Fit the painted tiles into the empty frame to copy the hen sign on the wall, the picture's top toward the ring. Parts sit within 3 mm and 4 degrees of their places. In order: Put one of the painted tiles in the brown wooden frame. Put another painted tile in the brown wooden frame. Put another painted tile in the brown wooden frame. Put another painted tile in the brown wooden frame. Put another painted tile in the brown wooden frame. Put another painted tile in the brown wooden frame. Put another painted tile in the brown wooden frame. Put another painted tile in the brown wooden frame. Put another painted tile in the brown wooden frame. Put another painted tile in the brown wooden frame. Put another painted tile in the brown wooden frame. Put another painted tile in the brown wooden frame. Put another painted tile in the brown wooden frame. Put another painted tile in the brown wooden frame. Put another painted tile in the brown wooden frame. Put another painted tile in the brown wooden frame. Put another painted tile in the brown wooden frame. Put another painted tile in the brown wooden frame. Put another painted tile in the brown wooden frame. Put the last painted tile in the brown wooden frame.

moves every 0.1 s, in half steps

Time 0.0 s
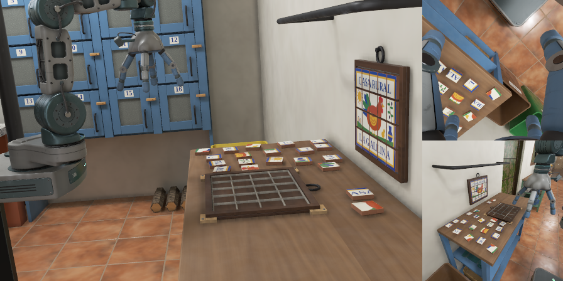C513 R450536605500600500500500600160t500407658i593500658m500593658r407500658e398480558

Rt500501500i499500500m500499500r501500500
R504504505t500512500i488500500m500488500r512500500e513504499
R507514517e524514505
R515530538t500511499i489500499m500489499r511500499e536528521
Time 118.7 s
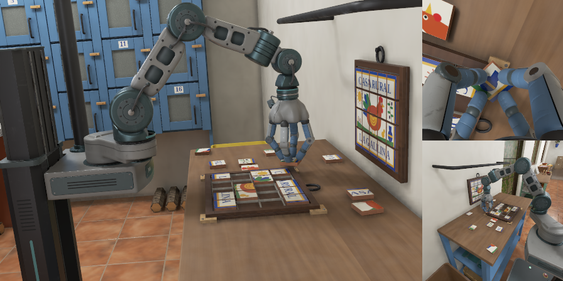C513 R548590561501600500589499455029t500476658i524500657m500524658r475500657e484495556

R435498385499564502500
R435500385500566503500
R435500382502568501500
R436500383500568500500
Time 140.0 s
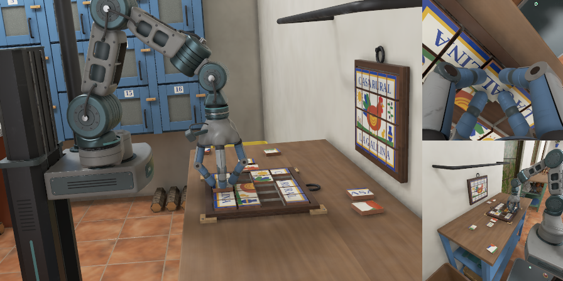C513 R500593529500600500498500600030t500475657i525500657m500524657r476500657e443484538

R500510500
R498510499
R500510500
R500506500
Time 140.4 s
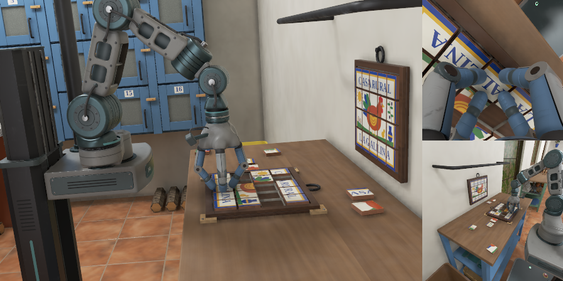C513 R500596529500600500498500600030t500476657i525500657m500524657r476500657e445485538

R500500500
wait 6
Rt500511496i485500493m500484493r515500493
R500498500t500503498i494500497m500495497r505500497
R500496500t500494500i505500500m500505500r495500500
Rt500492500i508500500m500508500r491500500
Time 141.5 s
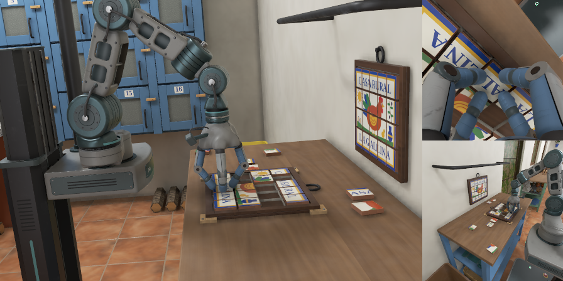C513 R500595529500600500498500600030t500475657i525500657m500524657r476500657e445485538

R500494503t500492501i509500501m500510501r490500501
R500490510i505500501m500506501r494500501
R497486528t500499500m500502500r498500500
R492484549500502500500
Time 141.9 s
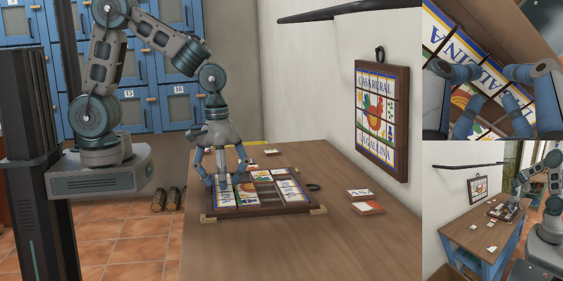C513 R500593532500600500499500600047t500467658i533500658m500533658r467500658e443484539

R489482578
R485484600500502500500
R485490617500504503500
R484494626
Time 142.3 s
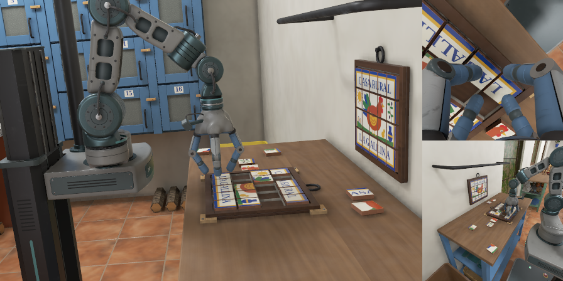C513 R497590552500600500501500600046t500467657i533500658m500532657r467500657e440482544

R484498629502504501500
R481500629500504500500
R482500628502504501500
R483500630502506501500
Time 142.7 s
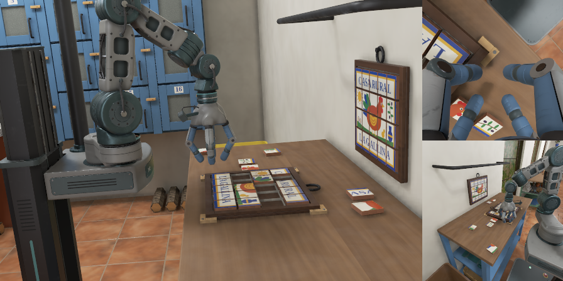C513 R493590579500600499504501600046t500467657i533500658m500533657r467500657e444481550

R483500630502506501500
R481500629502506501500e536510556
R482500628
R482500628503504500500
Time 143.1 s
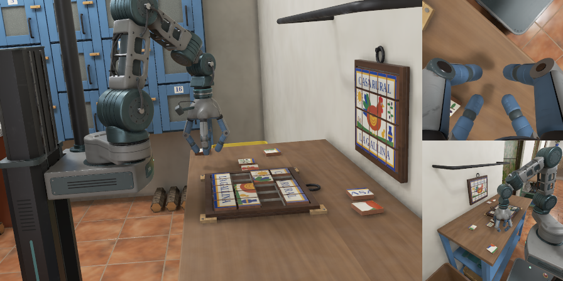C513 R490590607500600499508501600046t500467657i533500658m500533657r467500657e452483562

R484502629503504500500
R483506623
R485512607503502500500
R490520586
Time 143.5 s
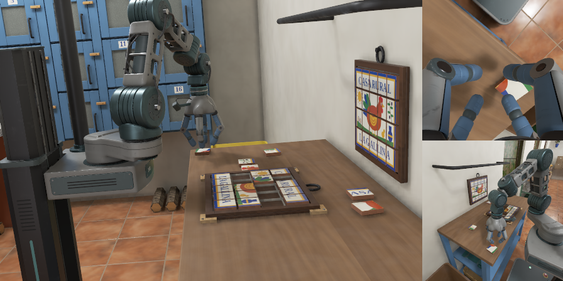C513 R486591633500600500511501599046t500467657i533500658m500533657r467500657e460486579

R494526560500502500500
R496528536
R498524516
R500516503503500500500
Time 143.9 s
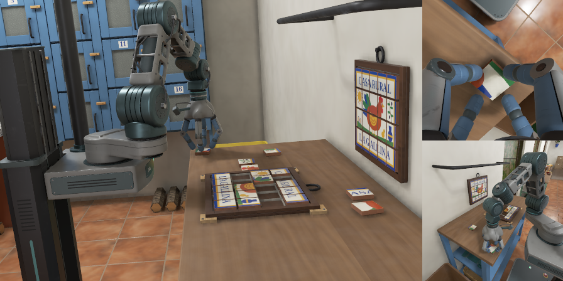C513 R485597642500600499511501599046t500467657i533500658m500533657r467500657e463490588

R501508498
hold
R500500500
hold
Rt500506500i493500500m500494500r506500500
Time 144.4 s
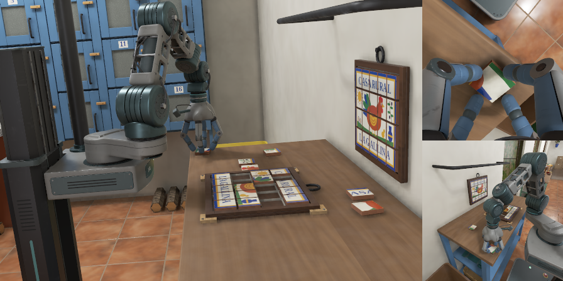C513 R485598642500600500511500599046t500468657i533500658m500532657r467500657e463490588

Rt500512500i488500500m500488500r512500500
Rt500504500i497500499m500497500r503500500
Rt500505498i492500497m500493497r508500497
Rt500509496i485500494m500486494r514500494
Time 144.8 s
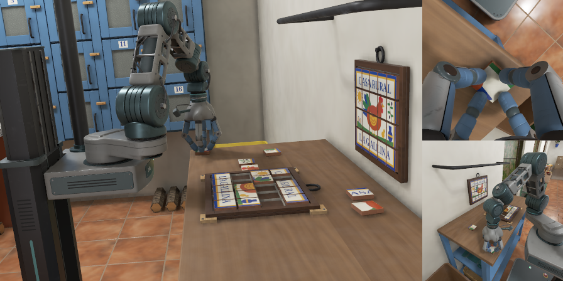C513 R485598642500600500511500599030t500475657i525500657m500525656r475500656e463490588

Rt500513495i480500492m500481492r519500492
Rt500511496i483500493m500484493r516500493
Rt500511495i482500492m500483492r517500492
R500498500t500512495i481500492m500482492r518500492
R500494500
R500490500i481500491
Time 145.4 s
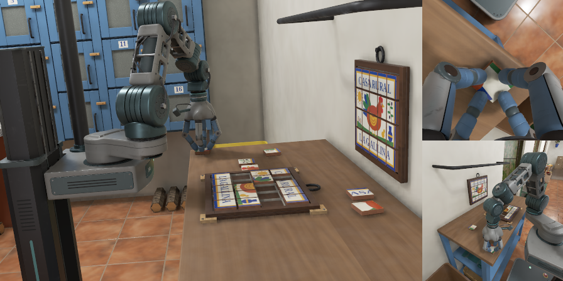C513 R485597642500600500511500599030t500476657i524500658m500524657r476500657e463490588

R501482496
R503476490
R507474473
R515476452500498500500
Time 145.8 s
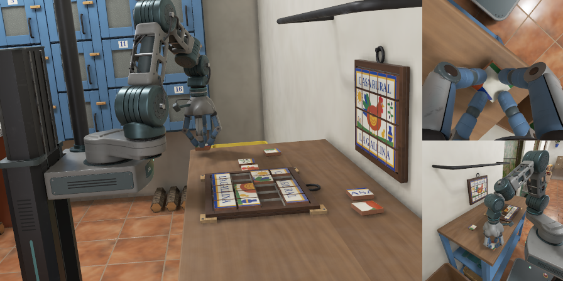C513 R486592638500600500511500599030t500476657i524500658m500524657r476500657e462488584

R523482423
R531488399500498500500
R534494384500496500500
R535498375500494500500
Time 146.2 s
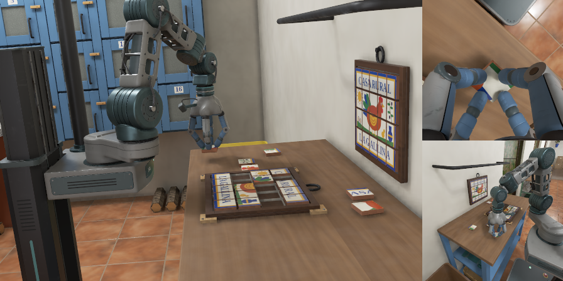C513 R493590616500600501509499600030t500476657i524500658m500524657r476500657e458484570

R536500371497494500500
R538500372497494500500
R536500374498494499500
R536498374498494499500
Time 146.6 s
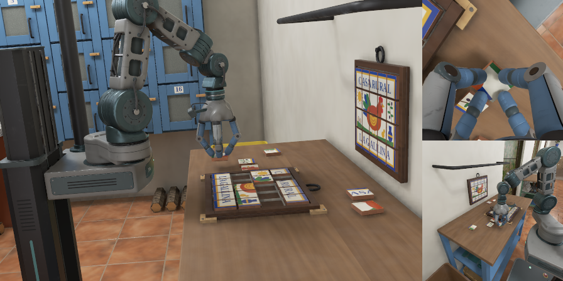C513 R500590588500600501504499600030t500476657i524500658m500524657r476500657e453482557

R538500372498494499500
R538502372499494502500e491510461
R536502374e498512464
R534502377498496499500
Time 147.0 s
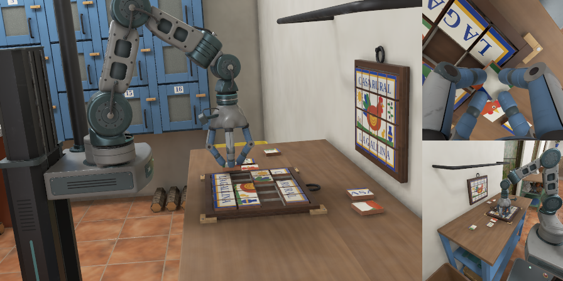C513 R508590561499600501500499600030t500476657i524500658m500524657r476500657e451484548

R533504396
R526506413498498499500
R517504438498498499500
R511502464
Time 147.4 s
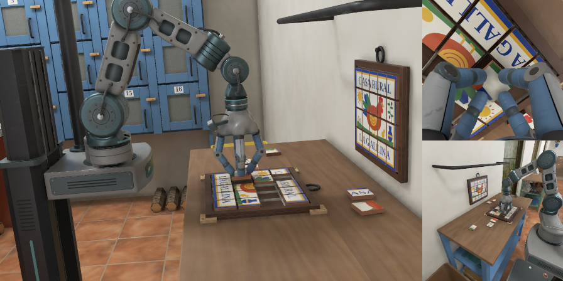C513 R513591544499600500498500600030t500476657i524500658m500524657r476500657e453485543

R506500485
hold
hold
hold
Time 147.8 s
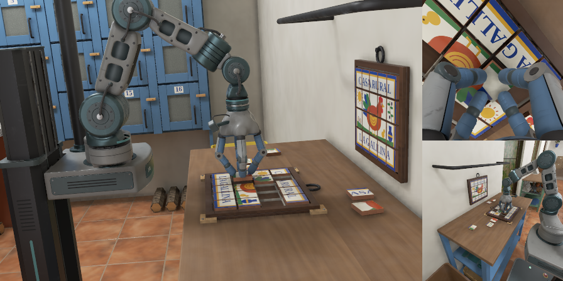C513 R513591543500600500498500600030t500476657i524500658m500524657r476500657e454486542

hold
hold
R500504500
R500508500
R500510500
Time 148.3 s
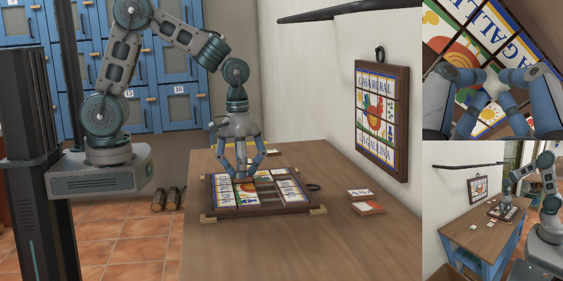C513 R513593543500600500498500600030t500476657i524500658m500524657r476500657e454486543

R500510500
R500510500
R500510500
R499510502
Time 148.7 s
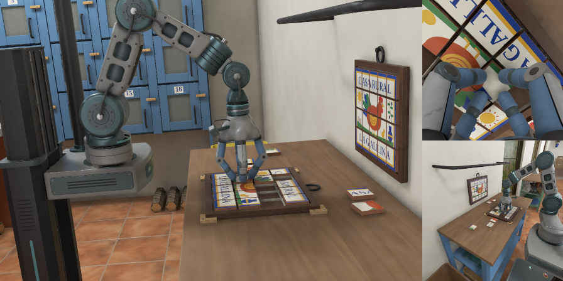C513 R513595543500600500498500600030t500476657i524500658m500524657r476500657e456486543

R499510502
R500506500
R500500500
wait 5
R500498500
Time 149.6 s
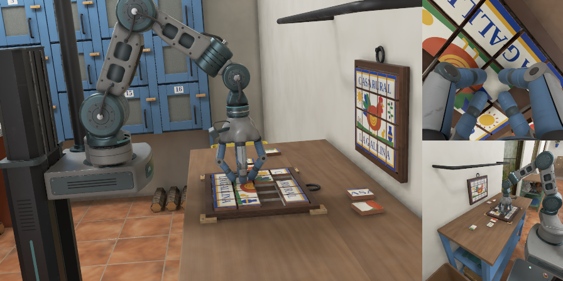C513 R513596543500600500498500600030t500476657i524500658m500524657r476500657e456487543

Rt500509496i485500493m500485493r515500493
R500498500t500502498i494500497m500494497r505500497
R500496500t500496500i503500500m500503500r497500500
R500492503t500494500i506500500m500506500r494500500
R501490508t500494501i507500500m500507501r493500501
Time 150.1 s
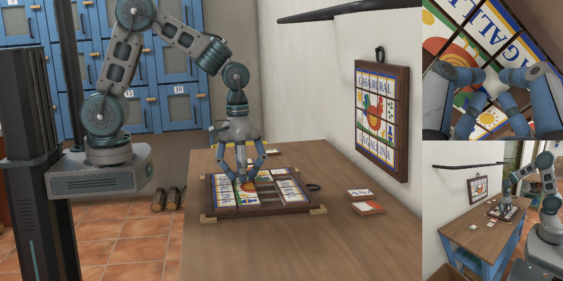C513 R513595543500600500498500600035t500472657i526500657m500526657r474500657e456486543

R506488526t500497501i504500501m500504501r496500501
R511484547500502500500i501500500m500501500
R518482574
R521486594500502500500
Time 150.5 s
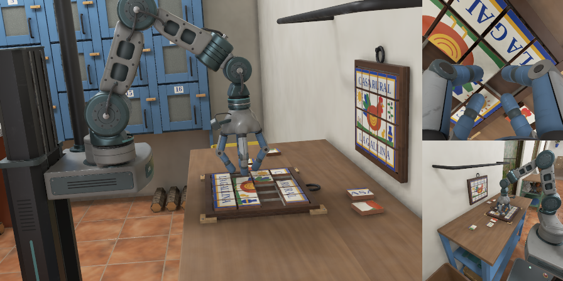C513 R516591553500600500499500600041t500469658i530500658m500530657r469500658e456486546

R523498605500504500500
R523510602
R518518584502502501500
R513518561
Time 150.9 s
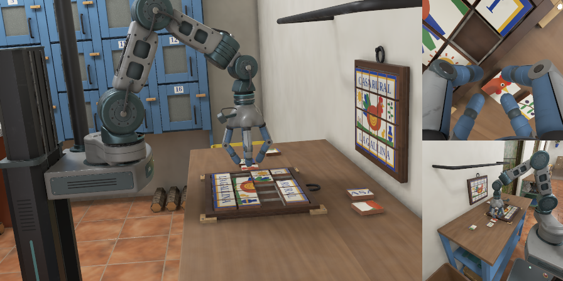C513 R520593574500600500501500600041t500469658i530500657m500530657r469500658e464487555

R507514535
R504510515
hold
R500502500
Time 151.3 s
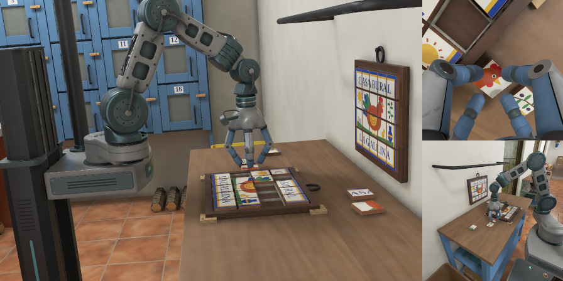C513 R521595578500600500501500600041t500469658i530500657m500530657r469500658e467488558

hold
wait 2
R500502500
R500506500
R500508500
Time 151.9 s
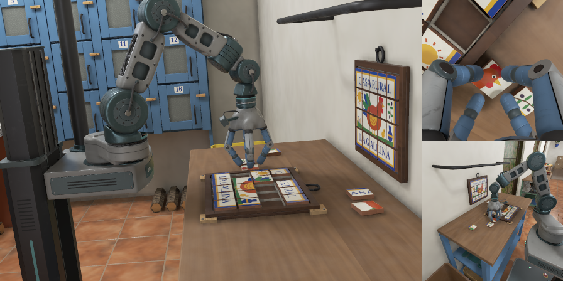C513 R521596578500600500501500600041t500469658i530500657m500530657r469500658e467488558

R500508500
R500508500
R500506500
R500506500
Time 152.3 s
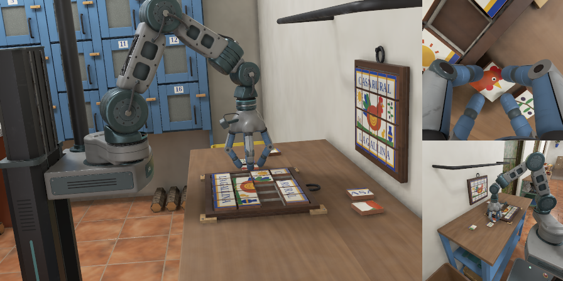C513 R521597578500600500501500600041t500469658i530500657m500530657r469500658e468488558

R500506500
hold
R500504500t500501500
R500506500
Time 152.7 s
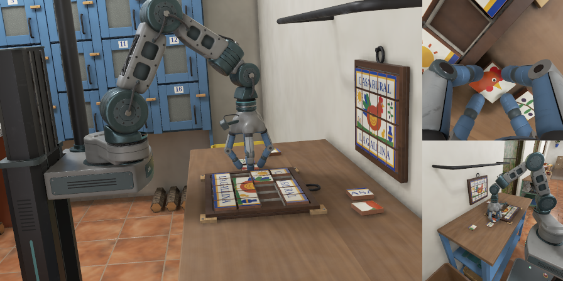C513 R521598578500600500501500600041t500470658i530500657m500530657r469500658e469488558

R500506500
R500500500t500500499
hold
Rr501500499
Rt500501500
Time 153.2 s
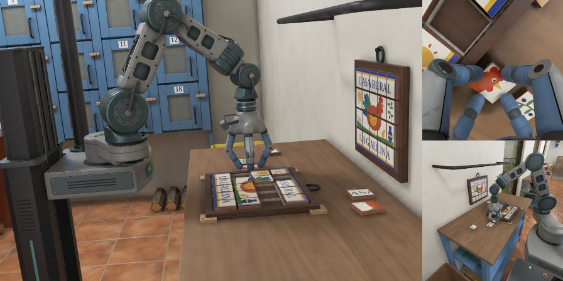C513 R521598578500600500501500600041t500470657i530500657m500530657r471500657e469488558

Ri501500500
Rr501500500
Rt500499500r507500500
Rt500502499i496500499m500496499r503500499
Rt500505498i491500497m500492497r506500497
Ri492500497r506500497
Rt500504499i493500498m500493498r506500498
R500500500t500503499i495500498m500495498r505500498
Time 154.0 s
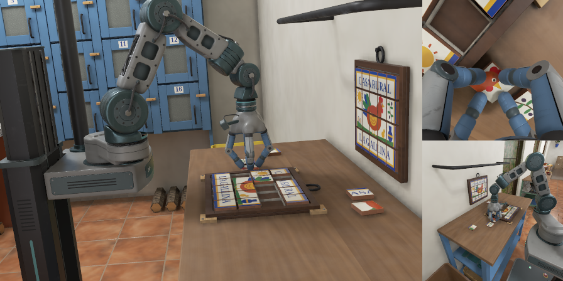C513 R521598578500600500501500600031t500475655i525500656m500524656r475500656e468488558

R500498500t500503499i494500498m500494498r506500498
R500494500t500504499i492500497m500493497r507500497
R500490500i491500497m500491497r508500497
R500484500t500505498i490500496m500490496r510500496
R500480500t500506497i489500495m500489495r511500495
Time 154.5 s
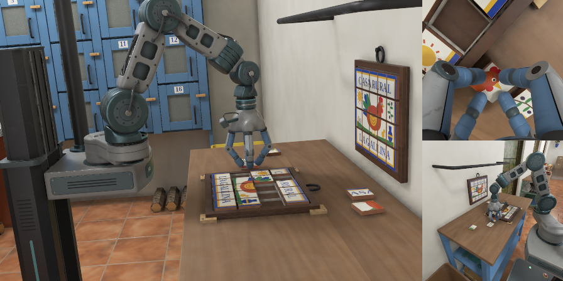C513 R521596578500600500501500600030t500475656i525500656m500524656r475500656e467488558

R500480500t500507497i488500494m500488494r512500495
R500484500t500508497i486500494m500487494r513500494
R502490501
R501492498500502500500
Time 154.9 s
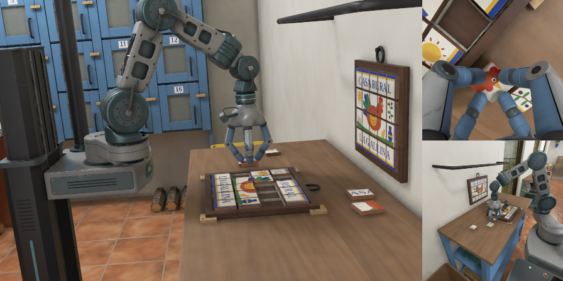C513 R521593578500600500501500600030t500475656i525500656m500524656r475500656e466487557

R501492496500510500500
R501490488500522500500
R502490480500538500500
R504492471500556500500
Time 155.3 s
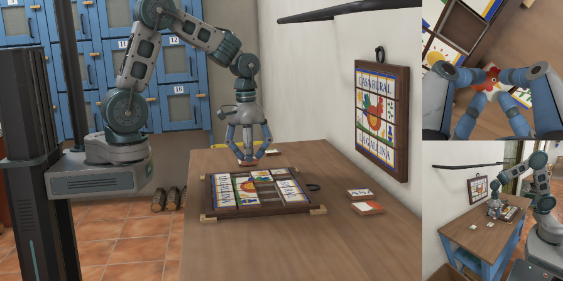C513 R522591576500600500517500598030t500475656i525500656m500524656r475500656e465486556

R504494461500574500500
R505496452500586500500
R507498439500590500500
R507500429499592502500
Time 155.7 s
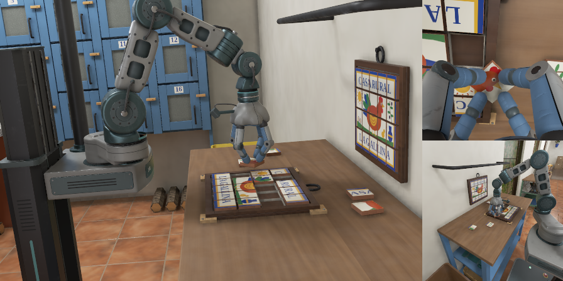C513 R523590566500600500570500571030t500475656i525500656m500524656r475500656e463486552

R508500424499592502500
R508500424500592500500
R509500423498594499500
R508498420498594499500e499508470
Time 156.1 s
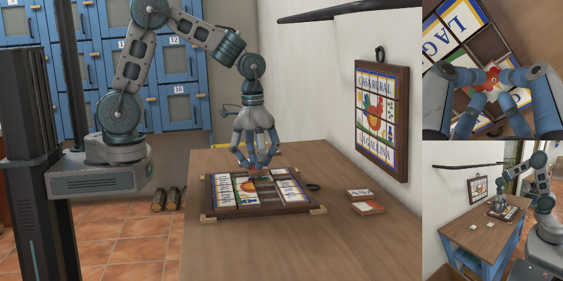C513 R524590549500600500600500510030t500475656i525500656m500524656r475500656e464486547

R508498420500592500500
R507500421500592500500
R509500425498592499500
R508500427498592499500
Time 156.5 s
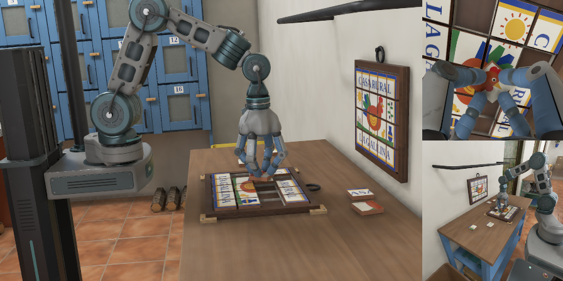C513 R526590533500600500583500444030t500475656i524500656m500524656r475500656e465488541

R506500433500594500500
R506500443500592500500
R505502455498582499500
R504504464498570499500
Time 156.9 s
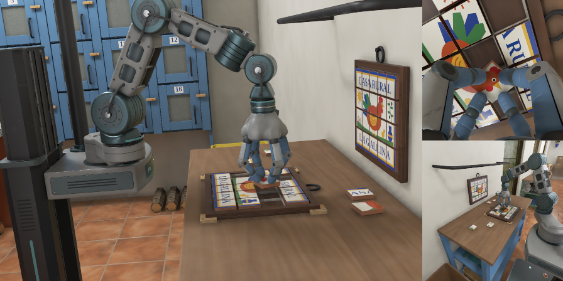C513 R527590520500600500531500405030t500475656i524500656m500524656r475500656e467489537

R503504472498552499500
R503504482498534499500
R501504491500518500500
R501502498500506500500
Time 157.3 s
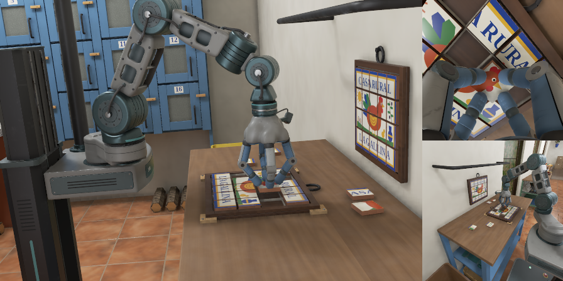C513 R528591516500600500503500400030t500475656i524500656m500524656r475500656e469489536

hold
hold
hold
hold
R498502499
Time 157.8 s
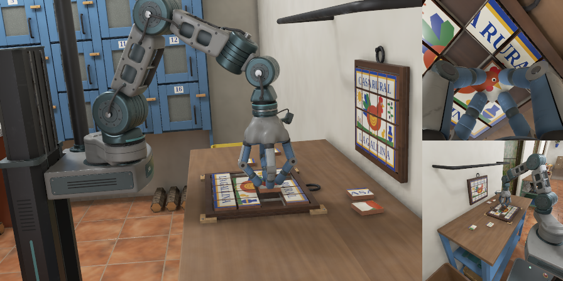C513 R528591516500600500502500400030t500475656i524500656m500524656r475500656e469489536

R498506499
R498510499
R500510500
R500508500
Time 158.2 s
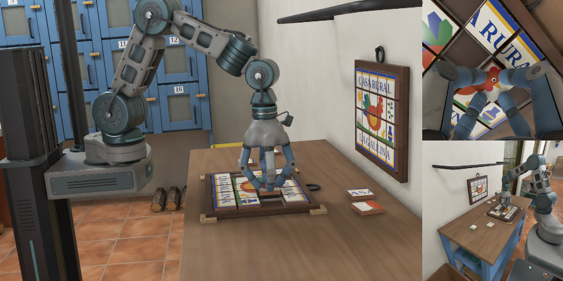C513 R528593516500600500502500400030t500475656i524500656m500524656r475500656e470490535

R500508500
R500508500
R500508500
R500510500e500508493
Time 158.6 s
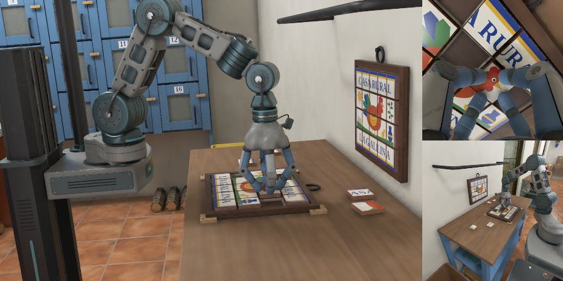C513 R528595516500600500502500400030t500475656i524500656m500524656r475500656e471490535

R500510500
R500506500
R500500500
hold
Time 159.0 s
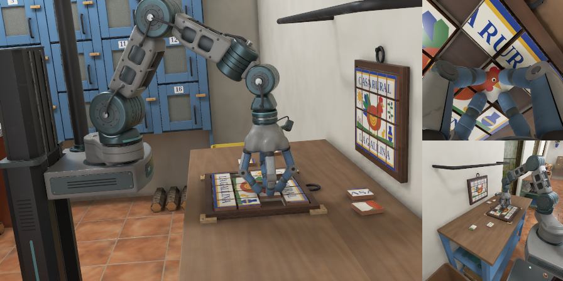C513 R528596516500600500502500400030t500475656i524500656m500524656r475500656e470491534

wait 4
Rt500507497i487500494
R500498500500502500500t500503498i492500496m500493496r507500496
R500496500t500497501i502500500m500502500r498500500
R500496503t500493502i507500502m500508502r493500502
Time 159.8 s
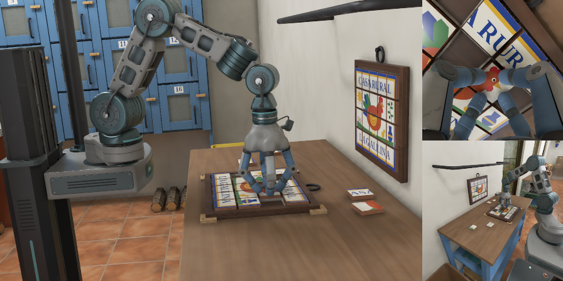C513 R528596516500600500502500400031t500474656i525500656m500524655r475500655e470491534

R500494503t500492502i509500502m500509502r492500502
R501490508t500495501i507500501
R503484527i503500500m500503501r497500501
R507482552500498500500
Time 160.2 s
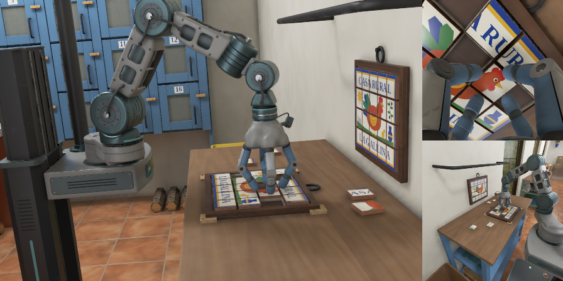C513 R528594518500600500501500400046t500467657i532500657m500532657r468500657e469490536

R512482580
R514484601
R518488616502498501500
R518494626
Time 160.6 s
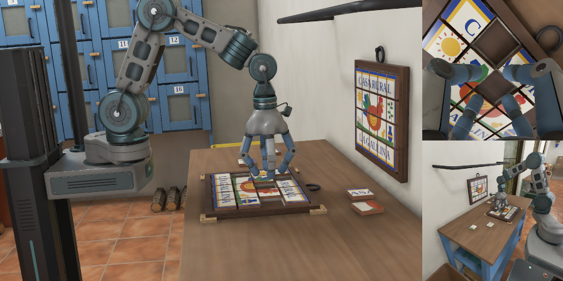C513 R531590538500600500503500400047t500467657i532500657m500533658r467500658e470487545

R518498629500498500500
R520498630500496500500
R517500630
R518502629500496500500e526508553
